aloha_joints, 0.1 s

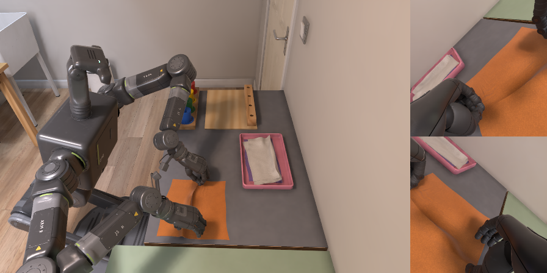R joints 108 70 -92 130 62 -66 56, 478 -233 35, 0 3 -100, 98 19 1, 47, tips 15 16 125, 21 78 126, 4 78 125, -13 78 122, -28 80 109. L joints 126 11 -113 116 64 -73 109, 475 -28 14, 1 1 -100, -100 5 -1, 0, tips 16 -53 117, 21 -59 124, 4 -57 123, -13 -58 121, -28 -60 109. Torso joints 136. Base. Camera 633 -726 891, -12 73 -67, 99 14 -4
[2.197, 0.196, -1.972, 2.018, 1.112, -1.269, 1.895, 0.00, 0.016, -0.053, 0.117, 0.021, -0.059, 0.124, 0.004, -0.057, 0.123, -0.013, -0.058, 0.121, -0.028, -0.060, 0.109, 1.884, 1.224, -1.611, 2.276, 1.090, -1.149, 0.986, 0.49, 0.015, 0.016, 0.125, 0.021, 0.078, 0.126, 0.004, 0.078, 0.125, -0.013, 0.078, 0.122, -0.028, 0.080, 0.109, 0.136, 0.000, 0.000, 0.000]

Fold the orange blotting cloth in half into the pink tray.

[2.197, 0.197, -1.973, 2.018, 1.112, -1.269, 1.895, 0.00, 0.019, -0.064, 0.111, 0.020, -0.046, 0.119, 0.004, -0.055, 0.122, -0.013, -0.057, 0.121, -0.028, -0.059, 0.109, 1.879, 1.236, -1.611, 2.293, 1.083, -1.151, 0.992, 0.56, 0.015, 0.013, 0.125, 0.021, 0.081, 0.126, 0.004, 0.081, 0.125, -0.013, 0.082, 0.122, -0.027, 0.084, 0.109, 0.135, 0.000, 0.000, 0.000]
